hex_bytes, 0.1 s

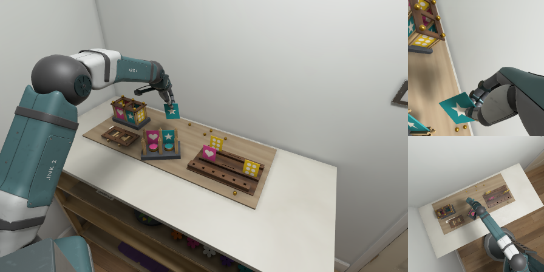R -121 502 852, 29 96 5, -4 -4 100, 0, tips 15 40 124, 24 54 125, 6 52 125. Base. Camera 724, 3 62 79, 100 -4 0

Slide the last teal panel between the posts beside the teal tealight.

8098027FA800800800FFF8008008008008008008008008006DB7FC86C
